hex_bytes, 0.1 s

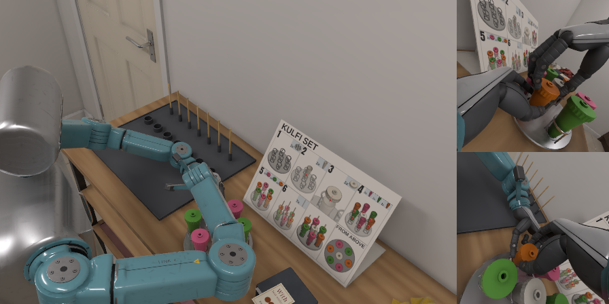R -51 968 860, -1 100 -1, 28 1 96, 41, tips 16 18 124, 21 73 125, 4 75 125. L -47 1016 865, -1 34 -94, -100 0 1, 16, tips 17 -25 124, 16 -67 125, 7 -44 63. Base. Camera 1083, 0 67 74, 100 -1 0

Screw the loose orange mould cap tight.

7FE8007FA7FA7F9AABBAA800800800800800800800800800800800800800800800FD3800800800800800800800800800800800800
